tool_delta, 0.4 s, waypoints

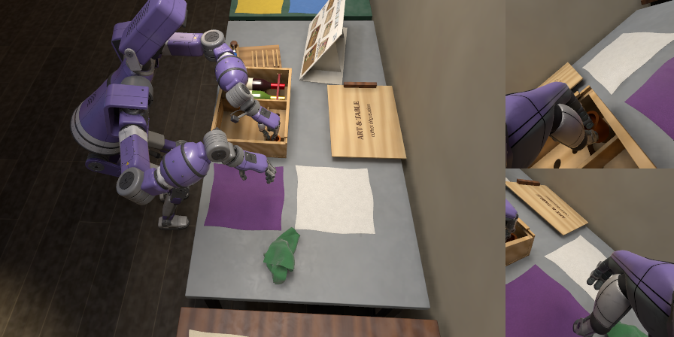R -33 1018 663, 0 100 0, 99 0 10, 60, tips 15 9 124, 21 84 125, 4 84 125, -12 85 122. L 20 1132 911, 7 100 -2, -97 7 24, 0, tips 15 -40 124, 16 -54 125, 6 -45 62, -10 -43 56. Base. Camera 1202, -4 83 56, 100 4 0

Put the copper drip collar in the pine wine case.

R500500500500500500501t500500500i500499500m500500500r500499500 L501500511t502488496i503513495m500500500r500501500 B500500500
